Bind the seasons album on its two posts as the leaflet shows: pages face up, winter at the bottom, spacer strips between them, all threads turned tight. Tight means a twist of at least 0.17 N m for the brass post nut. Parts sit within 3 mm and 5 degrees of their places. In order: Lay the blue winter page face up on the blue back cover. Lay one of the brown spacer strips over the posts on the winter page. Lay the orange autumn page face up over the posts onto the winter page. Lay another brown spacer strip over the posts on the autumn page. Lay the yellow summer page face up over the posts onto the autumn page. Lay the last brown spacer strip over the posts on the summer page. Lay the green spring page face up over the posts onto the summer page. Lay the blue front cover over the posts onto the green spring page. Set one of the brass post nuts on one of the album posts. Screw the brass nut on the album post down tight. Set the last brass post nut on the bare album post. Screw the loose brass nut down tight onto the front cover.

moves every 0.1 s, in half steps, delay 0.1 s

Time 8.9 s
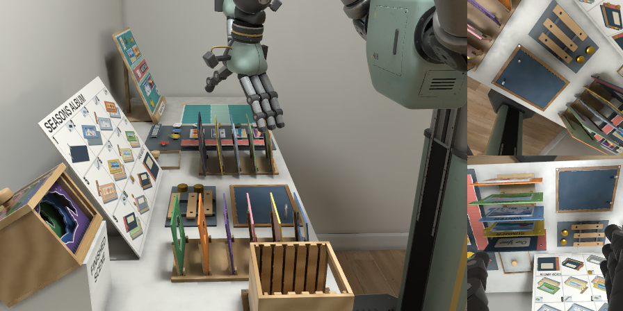C520 R508536520500600500508500400126t500425645i523574647m500574647r477574647e555458582 L508556469489599514440483578126t500602625i523397628m500397628r477397628e579477421

R503504508500494500500t500501500i500499500m500499500r500499500 L504496502t500499501i500502501m500502501r500502501
R502508513500486500500t500504500i500496500m500496500r500496500 Lt500496504i500506504m500506504r500506504
R502516523499474498500t500508500i500492500m500492500r500492500 Lt500492507i500509505m500509505r500509505
R501520532497464500500t500510500i500490500m500490500r500490500 Lt500490510i500511507m500511507r500511507
R500524534497460500500t500510500i500490500m500490500r500490500 L502498503t500488510i500511508m500511508r500511508
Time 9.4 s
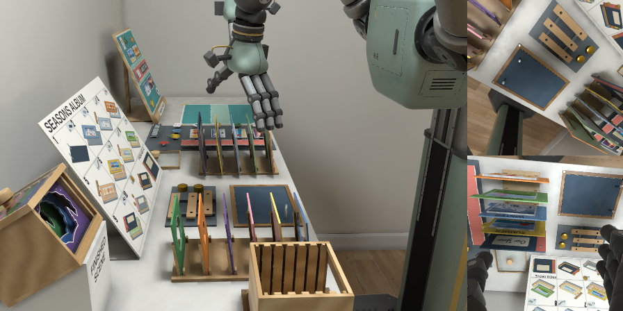C520 R508539523501600500523500403119t500430645i523567647m500567647r477567647e554458585 L508556469489598514440483578126t500598629i523405633m500405633r477405633e579476421

R500526534499460498500t500508499i500490499m500490499r500490499 Lt500488509i500511508m500511508r500511508
R500526534499458498500t500507499i500490499m500490499r500490499 Lt500487508i500511507m500511507r500511507
R502526533499458498500t500506500i500489500m500489500r500489500 Lt500492506
R501526536499458498500t500507500i500489500m500489500r500489500 Lt500494504i500507504m500507504r500507504
R501526536499460498500t500507500i500489500m500489500r500489500e498498521 Lt500495503i500505503m500505503r500505503
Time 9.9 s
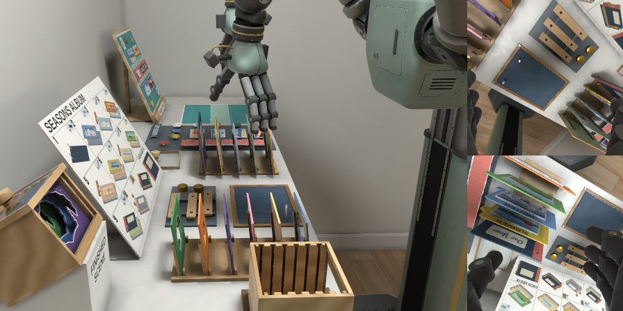C520 R508547532503600499559498419092t500441645i523551647m500551647r477551647e552458594 L508556469489599514440483578126t500584640i523419643m500419643r477419643e579477421

R500526534497458500500t500509500i500488500m500488500r500488500e500498520 Lt500493503i500502501m500502501r500502501
R500526534497458500500t500509500i500488500m500488500r500488500e498500518 Lt500484506i500506502m500506502r500506502
R500526534499460498500t500510500i500488500m500488500r500488500 Lt500498501i500501501m500501501r500501501
R500526534499460498500t500510500i500488500m500488500r500488500 Lt500494502i500505502m500505502r500505502
R500526534499458498500t500510500i500488500m500488500r500488500 Lt500505498i500499500m500499500r500499500
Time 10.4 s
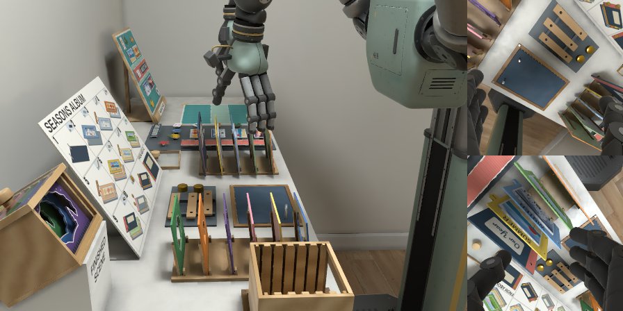C520 R507554541504600499585496448064t500453645i523534647m500534647r477534647e552458600 L508556469489599514440483578126t500574645i523424645m500424645r477424645e579476421

R501526536499458498500t500510500i500488500m500488500r500488500e486516522
R500526534497458500500t500510500i500489500m500489500r500489500e483522527
R500526534497458500500t500511500i500495500m500495500r500495500e480524527
R500524534499460498500t500512500i500496500m500496500r500496500e482520523
R502522530499464498500t500513499e482522520
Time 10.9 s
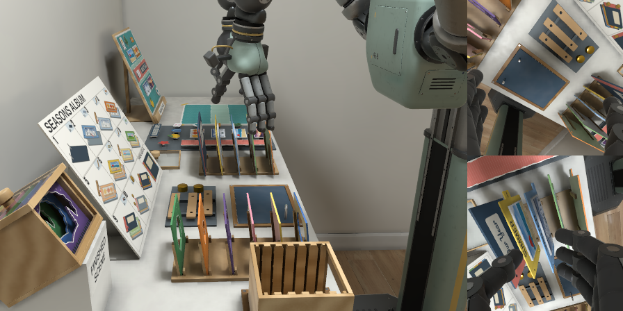C520 R507562550506600499599494486036t500467645i523520647m500520647r477520647e549461607 L508556469489599514440483578126t500577644i523424645m500424645r477424645e579476421

R502518523500472500500i500499500m500499500r500499500e488518514
R502510516500482500500t500508498i500495499m500495499r500495499
R501504509500490500500t500501500i500499500m500499500r500499500
Rt500503500
Rt500507498i500497499m500497499r500497499
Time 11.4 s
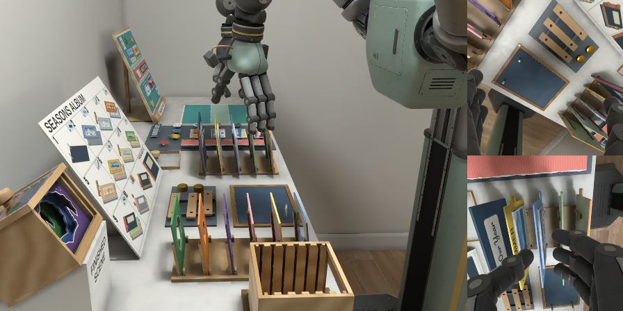C520 R507566554507600500600493505022t500477644i523517646m500517646r477517646e547464611 L508556469489599514440483578126t500578644i523424645m500424645r477424645e579476421

Rt500518493i500492497m500492497r500492497
Rt500501500i500501500m500501500r500501500
Rt500497502i500504501m500504501r500504501
R504496502
hold
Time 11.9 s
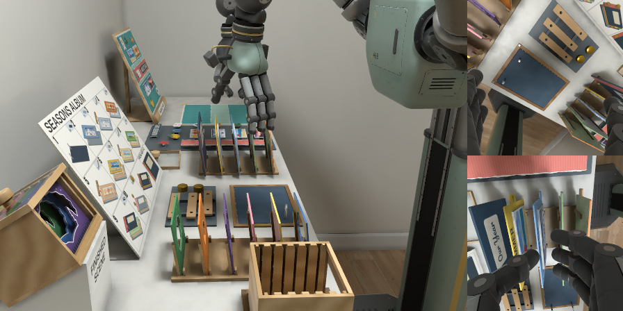C520 R507566554507600500600493505015t500483644i523516646m500516646r477516646e547464611 L508556469489599514440483578126t500578644i523424645m500424645r477424645e579476421

hold
hold
R500512503
R497526502
R493548500500502500500e468540501
R490564500e460554502
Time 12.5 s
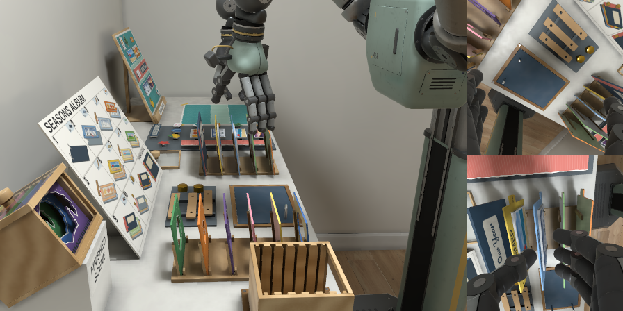C520 R507568554507600500600493505019t500481645i523518646m500518646r477518646e546466611 L508556469489599514440483578126t500578644i523424645m500424645r477424645e579476421

R493568500e466550497
R497560502t500501500i500499500m500499500r500499500e475538493
R503542500t500504500i500496500m500496500r500496500e484526494
R506522501e490514497
R504510502t500504500i500496500m500496500r500496500e496508498
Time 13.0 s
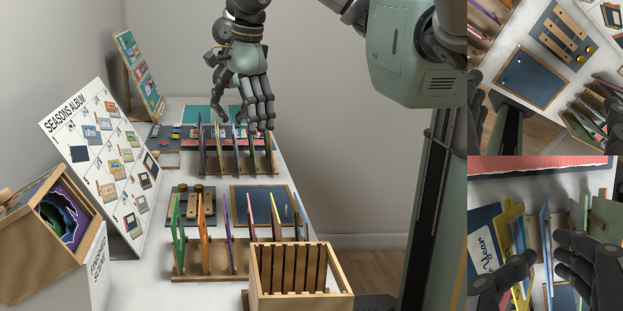C520 R505584554507600501600493504017t500482645i523517646m500517646r477517646e538477610 L508556469490599514440483578126t500578644i523424645m500424645r477424645e579476421

Rt500504500i500496500m500496500r500496500e499504498
Rt500504500i500496500m500496500r500496500
Rt500504500i500496500m500496500r500496500
Rt500504500i500496500m500496500r500496500
R504498502t500504500i500496500m500496500r500496500
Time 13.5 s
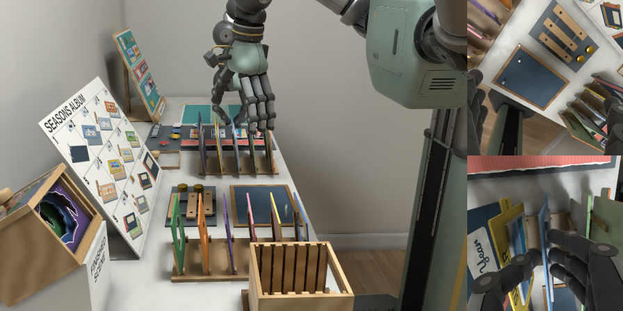C520 R505586554507600500600493504006t500487645i523511646m500511646r477511646e538478610 L508556469489599514440483578126t500578644i523424645m500424645r477424645e579477421

Rt500504500i500495500m500495500r500495500
R501496502t500499500i500495500m500495500r500495500
R501488502t500510495i500495498m500495498r500495498
R498474501t500522487i500490494m500490494r500490494
R496452501t500531480i500486492m500486492r500486492
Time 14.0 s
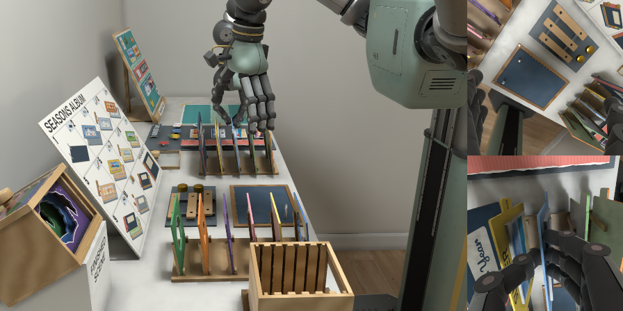C520 R505585554507600501600493504000t500489645i523506647m500506647r477506647e538477610 L508556469489599514440483578126t500578644i523424645m500424645r477424645e579477421

R494432502
R494420502m500485493r500485493
R497412502t500528482i500485493
R500410503e531456492
R501410502499502498500e532456489
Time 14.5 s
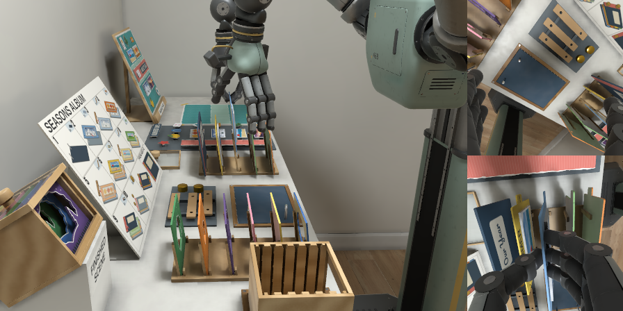C520 R503566554507600500600493504000t500492644i523506646m500506646r477506646e544468611 L508556469489599514440483578126t500578644i523424645m500424645r477424645e579477421

R505422496496506491500e521472488
R509438491490510480500e507490485
R511464487486516471500
R513480483483520463500 L501498502
R514496482481522457500
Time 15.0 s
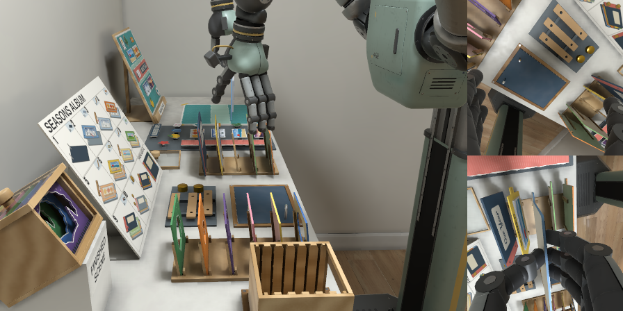C520 R505548552520598493598480497000t500493643i523506646m500507646r477507646e548462609 L508556469489599514440483578126t500578644i523424645m500424645r477424645e579476421

R516502481480522458500t500526483i500484492m500484492r500484492
R517510483480522458500
R519514482480522458500
R519522482480522458500
R519526482480522458500 L504498505
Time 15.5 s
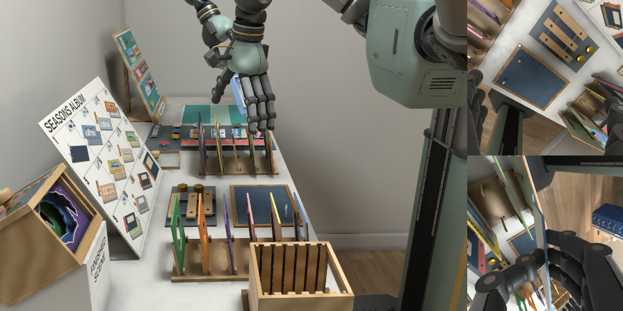C520 R509549545552580468580442485000t500493643i523506646m500507646r477507646e539476611 L508556469489599514440483578126t500578644i523424645m500424645r477424645e579476421

R519532482480524458500 L504498516
R519532482480524458500 L506496533
R520532483478522456500 L509494557
R519528482480522458500 L512492578
R520526480481522460500 L514490591501498502500
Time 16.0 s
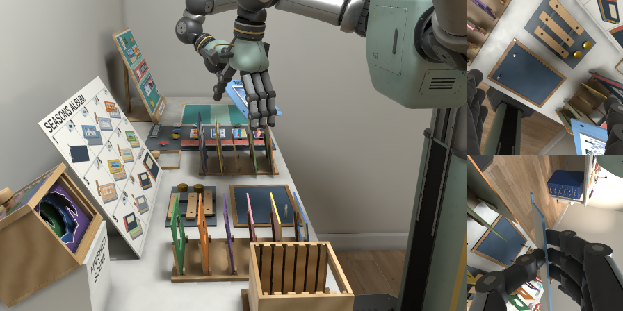C520 R514557539568546443547413485000t500493643i523506646m500507646r477507646e531503623 L509555476489599513440483578126t500578644i523424645m500424645r477424645e577475423

R522522482480522458500 L515490595
R520520480480522458500 L515492593502500499500e467482551
R519516482480522462500 L514494584
R517510486486516471500 L511494563
R511504492492510481500 L508494539
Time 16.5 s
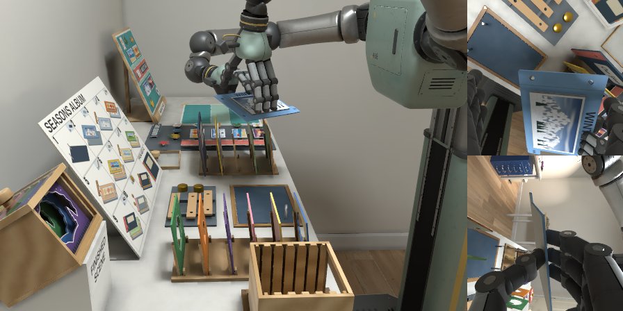C520 R519562533565508424509400496000t500493643i523506646m500507646r477507646e536539634 L512553500489599514439483577126t500578644i523424645m500424645r477424645e569471435

R507502493 L504496516
R505500496499502498500
hold
Rt500525484m500484491r500483491
hold
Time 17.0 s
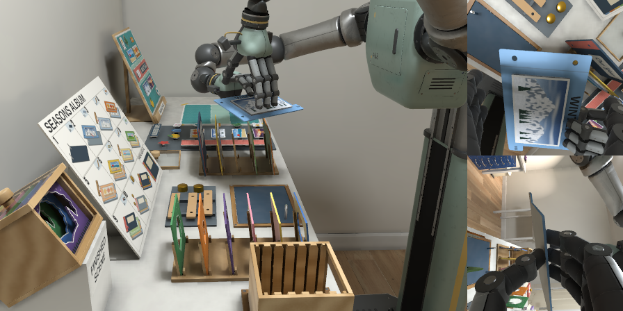C520 R520563532561500421500400500000t500493643i523506646m500507646r477507646e539547636 L513553506490598514439483577126t500578644i523424645m500424645r477424645e567471438

hold
L503498498
R503498498
L503500498
hold
hold
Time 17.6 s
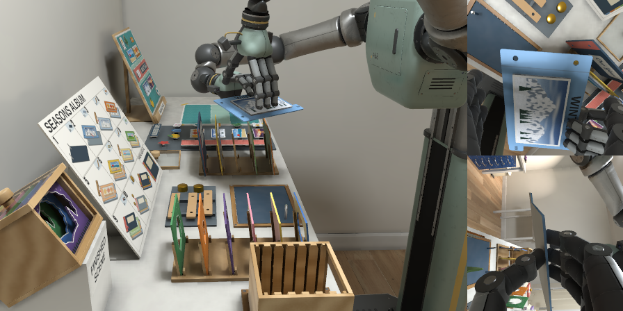C520 R520563532561500421500400500000t500493643i523506646m500506646r477506646e539547636 L513553505490598514439483577126t500578644i523424645m500424645r477424645e567471438

hold
L502506499502500503500t500497502
L500516500504498505500t500498501i500502501m500502501r500502501
L499530498504498505500
L497538500504498505500t500498501i500501501m500501501r500501501
L497532502t500495501i500504501m500504501r500504501
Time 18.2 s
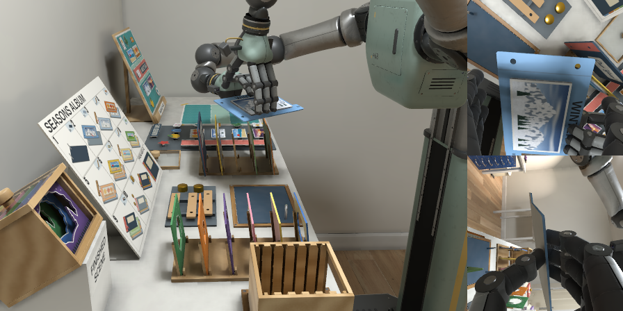C520 R520563532561500421500400500000t500493643i523506646m500506646r477506646e539547636 L513557505487598516439480577126t500576645i523425646m500425646r477425646e566473436

L500520503t500492500i500507500m500507500r500507500
L502510503t500490500i500510500m500510500r500510500
Lt500491500i500510500m500510500r500510500
Lt500499501i500500501m500500501r500500501
Lt500493503i500501502m500501502r500501502
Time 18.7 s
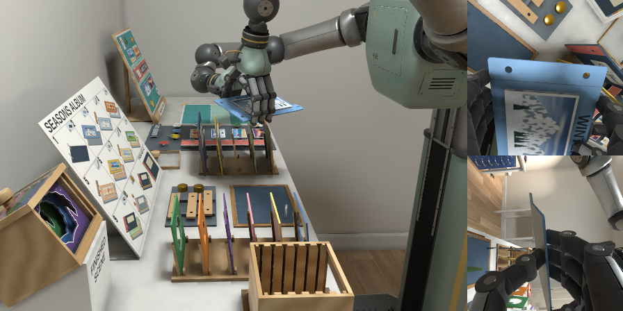C520 R520563532561500421500400500000t500493643i523506646m500506646r477506646e539547636 L512562506486598516439478576116t500568645i523434646m500434646r477434646e565476435

Lt500487504i500504502m500504502r500504502
Rt500525485i500483491 L502498499m500506502r500506502
Lt500488502i500507501m500508501r500508501
Li500507501
Rt500519490i500487494m500487494r500487494
Rt500507497i500495498m500496498r500495498 L503496500m500506501
R503496500t500499500i500501500m500501500r500501500
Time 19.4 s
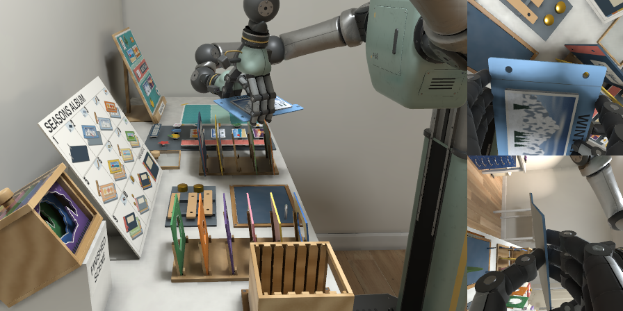C520 R520563531561500421500400500000t500493643i523506646m500506646r477506646e539547636 L512562506486598517439478576115t500567646i523434647m500434647r477434647e565476435

R503494500 L503494500
R504494499i500501500
Rt500500499m500500499r500500499 L503494500
R503496500t500497500i500502500m500503500r500503500
R503494500t500492501i500508500m500508500r500509500 L502494499
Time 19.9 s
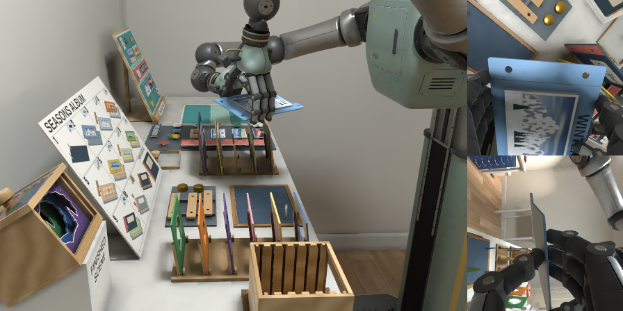C520 R520562532561500421500400500000t500491644i523509647m500509646r477508646e539547636 L512561506486598517439478576115t500567646i523434647m500434647r477434647e565476435

Rt500488501i500509500m500510500r500510500
R504496499t500491501m500507500r500507500 L503494500
R501494502t500496500 L503496498
R494496512t500499500 L508502487500494497500
R486500522 L516510471499488496500
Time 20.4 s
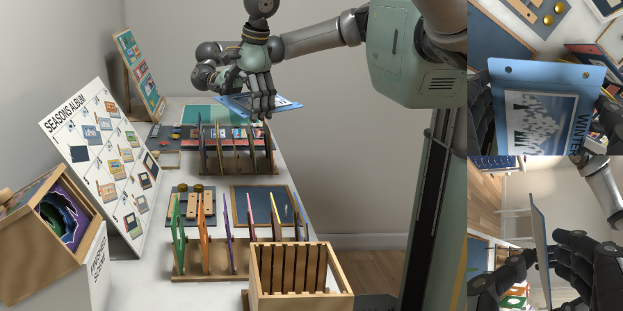C520 R520561532561500421500400500020t500481644i523517647m500518646r477518646e539547636 L512560506486598517439478576115t500567646i523434647m500434647r477434647e565475435

R477502534502498506500 L529520447498478494500
R478502541505492514500 L537526429496470495500e530514456
R489500535510486525500 L544532417497466492500e536516451
R504500522516482535500 L545534416496462491500
R512500516520478542500 L539542425496460491500
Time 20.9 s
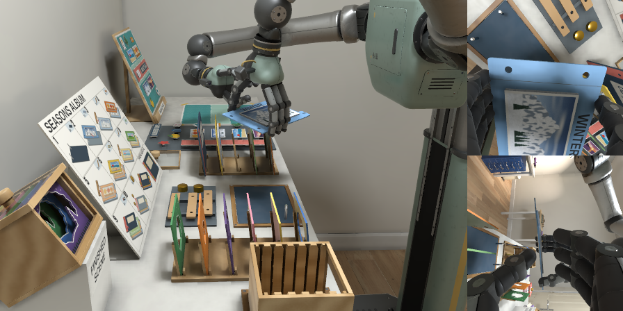C520 R514562541565509425510401497020t500481644i523518647m500518646r477518646e535532636 L519567491488599512422483561115t500567646i523434647m500434647r477434647e572479425

R518500514522476544500 L529552442496458491500
R518502514522476544500 L515566467495454489500
R519504516522476544500 L502576486493450487500
R519504516520476545500 L498582497495450489500e450532526
R518504514520476545500 L498578501494454492500
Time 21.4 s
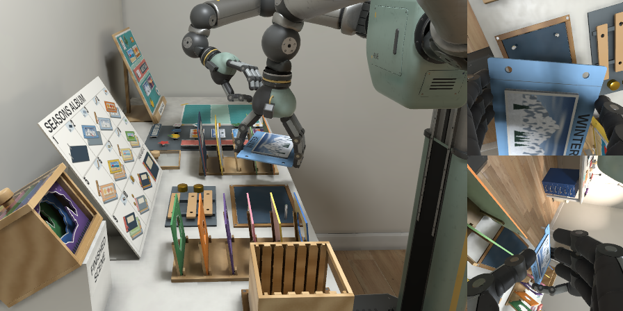C520 R518564545567549445550415485020t500481644i523518647m500518646r477518646e533505630 L525583477495600504403494523115t500567646i523434647m500434647r477434647e572488420

R521506512522476544500 L501568502495466494500
R524510512522478544500 L500558500498478494500
R521514512519478543500 L502538499499490498500
R519514513519476543500 L503520500
R522516514522476544500 L502508503501500502500
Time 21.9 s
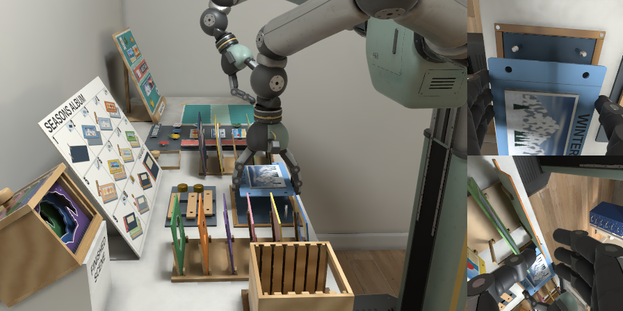C520 R522567549549582471583446486020t500481644i523518647m500518646r477518646e537490628 L524601477501600500400501495115t500567646i523434647m500434647r477434647e563496424

R522516514522478544500 L501500502
R522516514519478543500
R521514512516480540500e512466479
R516512508513484528500e509472479
R512508506508490519500e503484483
